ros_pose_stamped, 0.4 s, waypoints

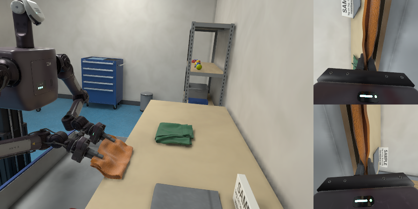R 438 -80 862, 92 8 -38, 38 -1 93, 8. L 438 90 863, 92 -8 -37, -37 0 -93, 9. Base. Camera 798 -932 1417, -12 95 -29, 99 14 6
right_pose: {position: {x: 0.4378, y: -0.0796, z: 0.8619}, orientation: {x: 0.573, y: 0.600, z: 0.418, w: 0.371}}
right_gripper: {position: 0.0084}
left_pose: {position: {x: 0.4382, y: 0.0903, z: 0.8628}, orientation: {x: -0.570, y: 0.601, z: -0.419, w: 0.371}}
left_gripper: {position: 0.0087}
base: {forward: 0.0000, left: 0.0000, turn_left: 0.000}

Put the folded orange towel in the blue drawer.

right_pose: {position: {x: 0.4079, y: -0.0871, z: 0.8903}, orientation: {x: 0.595, y: 0.620, z: 0.386, w: 0.336}}
right_gripper: {position: 0.0060}
left_pose: {position: {x: 0.4080, y: 0.0836, z: 0.8907}, orientation: {x: -0.592, y: 0.622, z: -0.388, w: 0.336}}
left_gripper: {position: 0.0062}
base: {forward: -0.0001, left: -0.0002, turn_left: 0.000}
